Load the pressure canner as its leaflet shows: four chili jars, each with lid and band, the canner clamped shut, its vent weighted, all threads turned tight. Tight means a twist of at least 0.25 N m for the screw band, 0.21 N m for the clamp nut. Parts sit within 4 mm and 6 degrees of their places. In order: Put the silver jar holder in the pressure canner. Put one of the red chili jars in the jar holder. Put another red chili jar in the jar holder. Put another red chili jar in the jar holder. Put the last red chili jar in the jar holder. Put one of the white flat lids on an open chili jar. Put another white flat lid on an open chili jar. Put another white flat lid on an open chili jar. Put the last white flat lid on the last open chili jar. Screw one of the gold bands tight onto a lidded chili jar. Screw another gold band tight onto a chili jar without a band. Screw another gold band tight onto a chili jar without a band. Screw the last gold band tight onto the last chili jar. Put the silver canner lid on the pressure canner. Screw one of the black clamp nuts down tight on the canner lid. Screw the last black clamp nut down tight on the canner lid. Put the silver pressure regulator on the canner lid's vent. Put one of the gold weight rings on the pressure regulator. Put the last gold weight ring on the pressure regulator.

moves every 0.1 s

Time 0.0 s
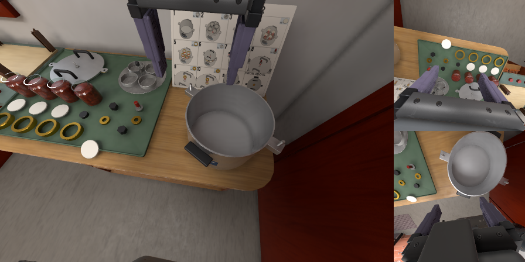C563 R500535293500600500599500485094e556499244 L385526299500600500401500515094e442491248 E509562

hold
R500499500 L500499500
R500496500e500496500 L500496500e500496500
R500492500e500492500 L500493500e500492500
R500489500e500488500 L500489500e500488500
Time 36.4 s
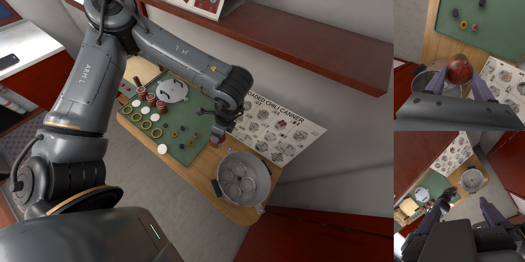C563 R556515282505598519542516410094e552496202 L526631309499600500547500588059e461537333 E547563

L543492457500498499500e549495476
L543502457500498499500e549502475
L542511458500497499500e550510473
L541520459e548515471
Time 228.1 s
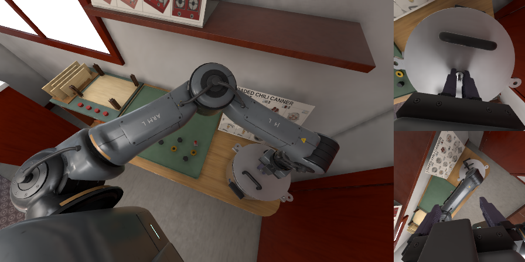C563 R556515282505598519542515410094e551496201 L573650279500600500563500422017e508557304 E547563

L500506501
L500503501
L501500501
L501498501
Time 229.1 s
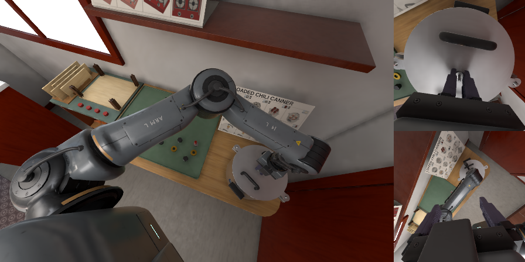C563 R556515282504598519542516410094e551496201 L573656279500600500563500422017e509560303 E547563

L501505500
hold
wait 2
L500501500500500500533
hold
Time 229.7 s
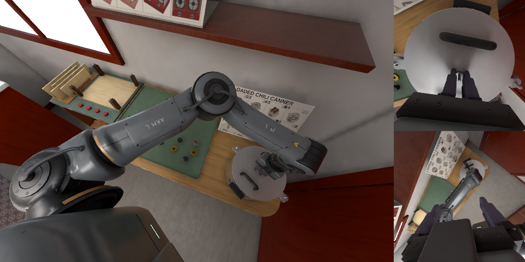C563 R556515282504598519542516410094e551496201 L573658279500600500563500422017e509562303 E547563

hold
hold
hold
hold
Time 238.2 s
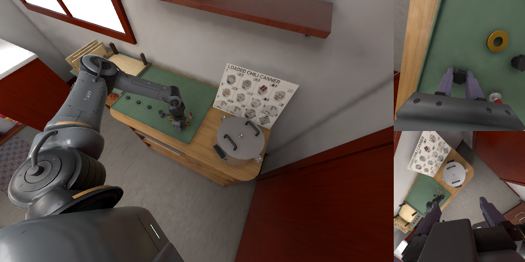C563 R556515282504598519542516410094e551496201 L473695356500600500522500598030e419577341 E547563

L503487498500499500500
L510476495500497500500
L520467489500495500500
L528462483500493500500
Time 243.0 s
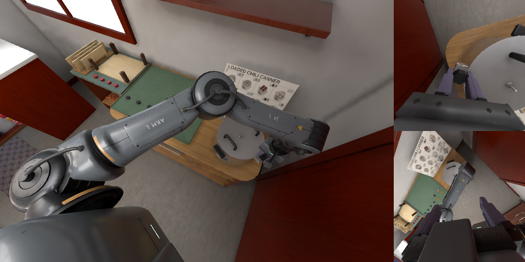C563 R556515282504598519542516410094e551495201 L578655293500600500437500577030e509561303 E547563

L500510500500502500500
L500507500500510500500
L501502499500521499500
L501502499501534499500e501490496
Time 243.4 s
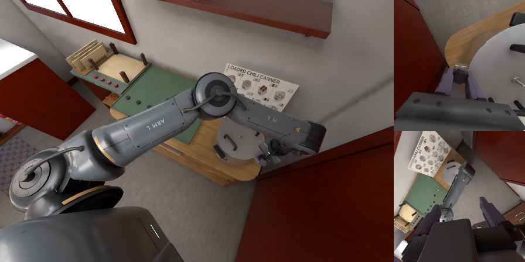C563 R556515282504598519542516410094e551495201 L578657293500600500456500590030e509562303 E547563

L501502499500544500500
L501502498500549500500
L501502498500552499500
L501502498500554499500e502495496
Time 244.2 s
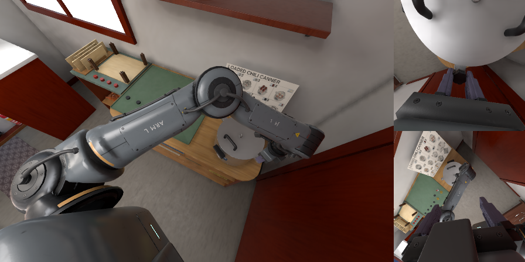C563 R556515282504598519542516410094e551496201 L578657293500600500589500545030e510555300 E547563

L500502498500553500500e500504501
L500502498500553500500e499502502
L499502498500554500500e500499500
L499502498499554500500e500499500
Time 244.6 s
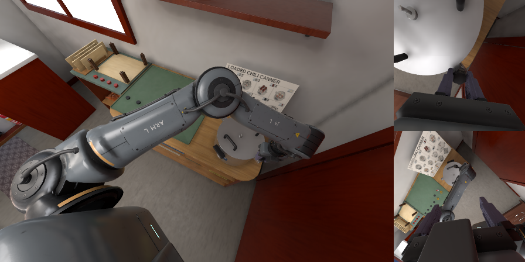C563 R556515282504598519542516410094e551496201 L578657293500600500594500467030e510556300 E547563

L499502499499553500500e499501502
L499502499500553500500e499502502
L499502499500554500500e500500500
L499502499499554500500e500499500
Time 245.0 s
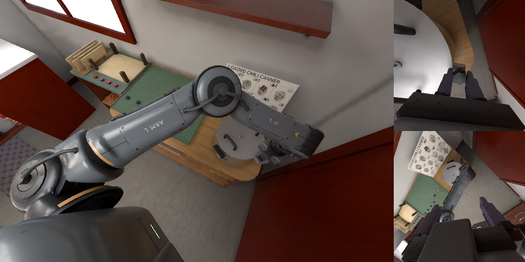C563 R556515282505598519542516410094e551496201 L578657293500600500550500414030e510555301 E547563

L499502499500553500500e501501499
L499502500500553500500e500503501
L499502500499554500500e500502501
L500502500500554500500e501501499
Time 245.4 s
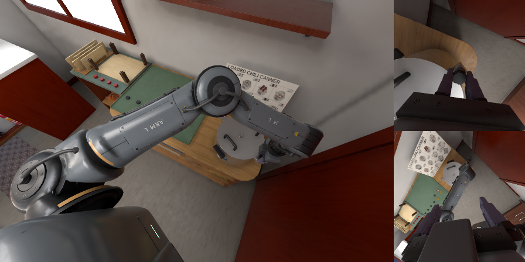C563 R556515282504598519542516410094e551496201 L578657293500600500462500407030e509555301 E547563

L500502500500553500500e501502499
L500502500500553500500e501502499
L500502500500553500500e501499498
L500502500500550500500e501502499
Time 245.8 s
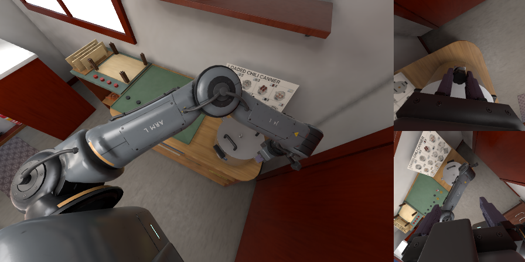C563 R556515282504598519542516410094e551495201 L578657294500600500411500454030e510555301 E547563

L500502500500544500500
L500502500500534500500
L500502500500523500500
L500502500500512500500
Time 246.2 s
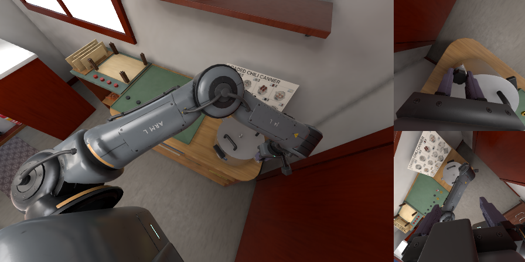C563 R556515282504598519542516410094e551495201 L578657294500600500400500506030e510553300 E547563

hold
hold
L500502500500500500510
hold
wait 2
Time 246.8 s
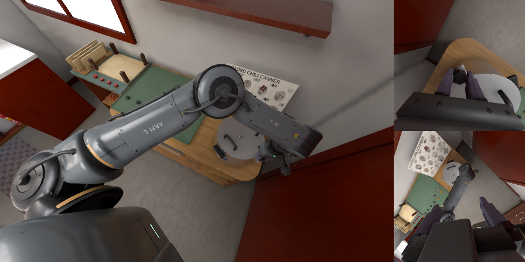C563 R556515282504598519542516410094e551495201 L578657294500600500400500507038e510553299 E547563

hold
hold
L500499500500499500500
L500499499500491500500
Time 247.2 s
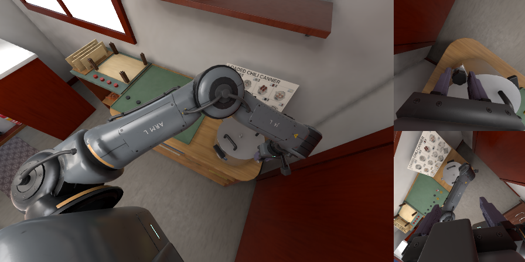C563 R556515282504598519542516410094e551495201 L578657294500600500400500507040e510553299 E547563

L501499499500481500500
L500499499500468500500
L500500499500456500500
L500501500500450500500
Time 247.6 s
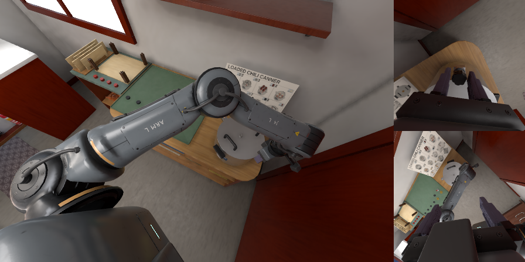C563 R556515282504598519542516410094e551495201 L578657293500600500408500461040e510557301 E547563

L500500500500448500500
L500500500500448501500
L500500500500448501500
L500500499500447500500
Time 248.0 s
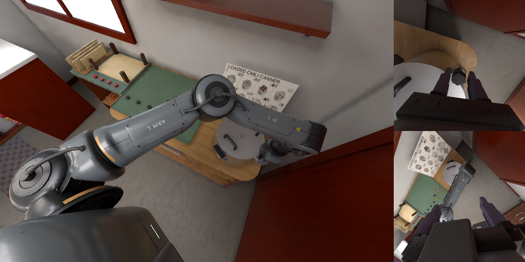C563 R556515282504598519542516410094e551495201 L578657293500600500464500407040e509563303 E547563

L500500500500447500500e499506503
L500501500500447500500e500499501
L500500500501447500500e500498501
L500500500500447500500e500499501
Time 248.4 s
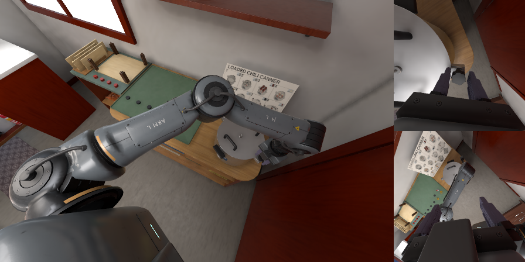C563 R556515282504598519542516410094e551495201 L578657293500600500553500415040e509564304 E547563

Re501500500 L500500500500447500500e500500500
L501499501500447500500e500498499
L499501499500448500500
L500499500500447500500e500500501
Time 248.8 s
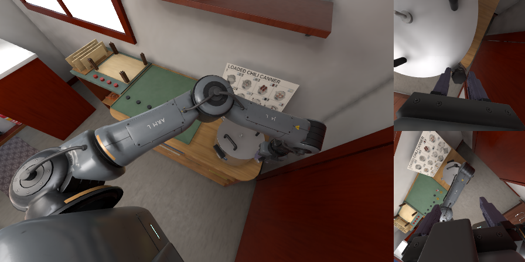C563 R556515282504598519542516410094e551496201 L578657293500600500598500479040e509565304 E547563

Re500499500 L500500500500447500500e501497499
L500500500500447500500e500497498
L499501499500447500500
L500499501500447500500e500500501
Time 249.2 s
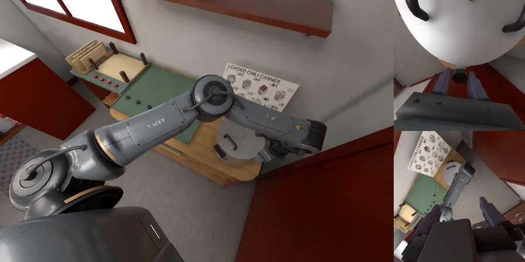C563 R556514282504598519542516410094e551496201 L578657293501600500582499557040e509565304 E547563

L500500501499447500500e500498500
Re499500500 L500500500500447500500e501499499
L500501500500447501500e501500500
L500500499500447500500e500502500
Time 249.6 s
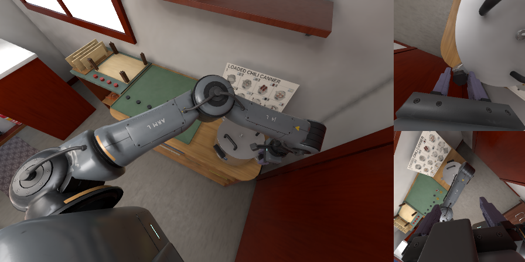C563 R556514282504598519542516410094e551495201 L578657293500600500515500599040e509564304 E547563

L501498500500448500500e500500501
L500501500500451500500e501499501
L500501500500456500500
L500500500500466500500
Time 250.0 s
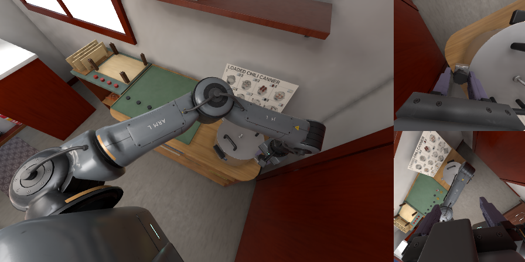C563 R556515282505598519542516410094e551495201 L578658293500600500447500585040e509566304 E547563

L499501500500477500500
L500499500500489500500
L500500500
hold
L500500500500500500500
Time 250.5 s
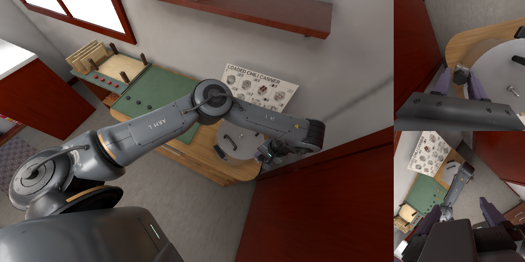C563 R556515282504598519542516410094e551495201 L578658293500600500435500576040e509568304 E547563

L500500500500500500460
hold
hold
hold
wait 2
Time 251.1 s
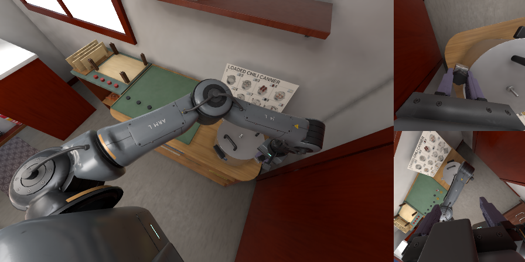C563 R556515282504598519542516410094e551495201 L578658293500600500435500576030e509568304 E547563

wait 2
L501500499500501500500
L501501499499510500500
L501501499499521500500e501493500
L500501499500534500500
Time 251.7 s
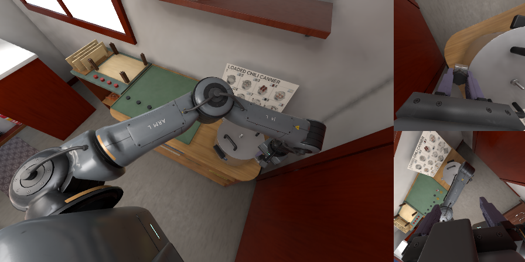C563 R556515282504598519542516410094e551495201 L578657293500600500453500588030e509565304 E547563

L501501499500544499500
L501501499499550500500
L501501499500552500500e502487495
L501501499500553500500
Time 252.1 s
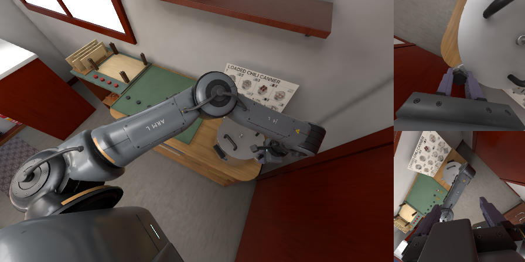C563 R556515282504598519542516410094e551496201 L578657293500600500527500596030e509561302 E547563

L501501499499554500500e501486495
L500501499499554500500
L500501499500553500500e500496499
L500501499500553500500
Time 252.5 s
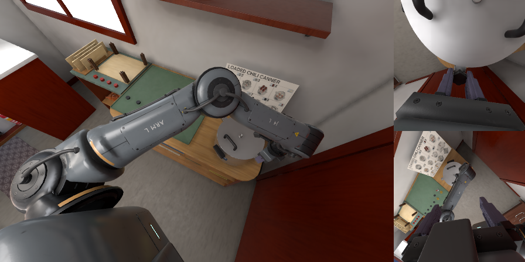C563 R556515282504598519542516410094e551496201 L578657293500600500589500546030e510556301 E547563

L500501499500553500500e500500500
L500501499500553500500e500503501
L500501498500552500500e500503501
L500501498500553500500e500500500
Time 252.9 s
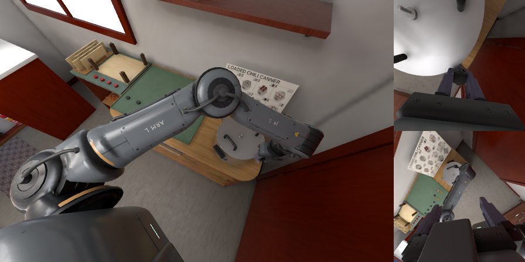C563 R556515282504598519542516410094e551495201 L578657293500600500595500468030e510556301 E547563

L500501499500553500500e501499498
L500501499500553500500e501499498
L500501499500553500500e501502499
L500501499500553500500e501502499
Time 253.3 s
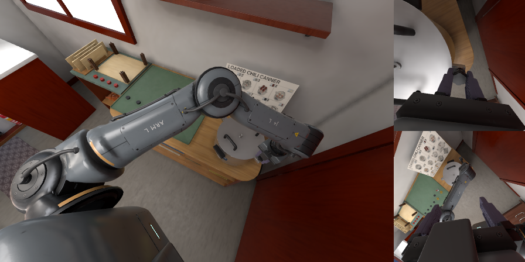C563 R556515282505598519542516410094e551495201 L578657293500600500541500409030e510556301 E547563

L500501499500553500500e501502499
L500501499500553500500e501502499
L500501499500553500500e500500500
L500501499500552500500e500500500
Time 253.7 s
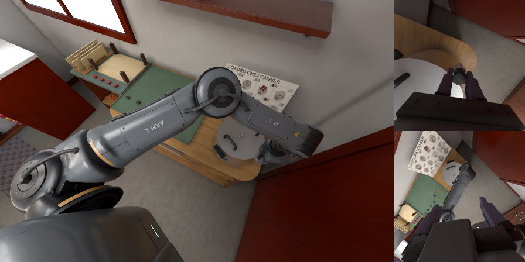C563 R556515282504598519542516410094e551496201 L578657293500600500463500407030e510556301 E547563

L500501499500553500500e501502499
L500501499500553500500e501502499
L500501499500552500500e500500500
L500501499500549500500
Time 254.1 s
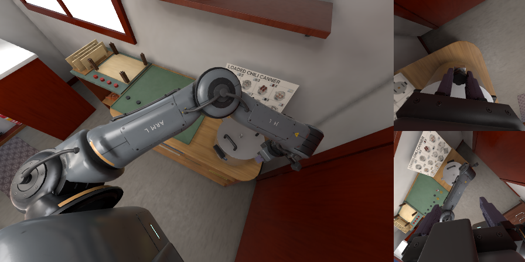C563 R556515282504598519542516410094e551496201 L578657293500600500407500462030e510556301 E547563

L500501499500544500500
L500501499500534500500
L500501500500523500500
L500501500500512500500
